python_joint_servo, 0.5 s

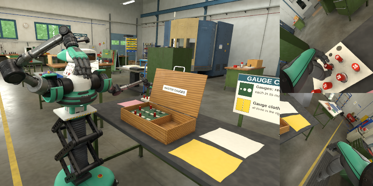R joints 144 52 -88 96 -84 98 -135, 470 -210 441, 0 0 -100, 100 0 0, 96, tips 15 -12 123, 21 106 124, 4 106 125, -13 107 122, -28 104 102. L joints 148 133 -98 76 41 -72 14, 112 840 52, 1 0 -100, -25 -97 0, 26, tips 15 -26 124, 23 -67 125, 6 -67 125, -10 -41 66, -21 -39 59. Torso joints 225. Base. Camera 1242 -667 573, -64 73 -25, 75 66 3
right.servo_j([2.506, 0.907, -1.530, 1.681, -1.466, 1.713, -2.359])
right.gripper.move(0.096)
right.move_thumb(0.015, -0.012, 0.123)
right.move_index(0.021, 0.106, 0.124)
right.move_middle(0.004, 0.106, 0.125)
right.move_ring(-0.013, 0.107, 0.122)
right.move_little(-0.028, 0.104, 0.102)
left.servo_j([2.579, 2.328, -1.715, 1.328, 0.716, -1.261, 0.251])
left.gripper.move(0.026)
left.move_thumb(0.015, -0.026, 0.124)
left.move_index(0.023, -0.067, 0.125)
left.move_middle(0.006, -0.067, 0.125)
left.move_ring(-0.010, -0.041, 0.066)
left.move_little(-0.021, -0.039, 0.059)
torso.move(0.225)
base.move(0.000, 0.000, 0.000)

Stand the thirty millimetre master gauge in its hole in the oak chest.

left.servo_j([2.579, 2.329, -1.716, 1.328, 0.716, -1.260, 0.251])
left.gripper.move(0.011)
left.move_thumb(0.015, -0.032, 0.125)
left.move_index(0.023, -0.059, 0.125)
left.move_middle(0.006, -0.058, 0.125)
left.move_ring(-0.010, -0.041, 0.065)
left.move_little(-0.022, -0.039, 0.060)
